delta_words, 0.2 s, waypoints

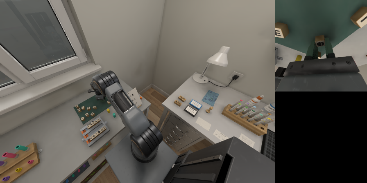R -324 713 526, 0 100 0, 1 0 100, 23. Base. Camera 742, 0 75 66, 100 0 0

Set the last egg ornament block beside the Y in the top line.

R up 15 close 4 B500500500
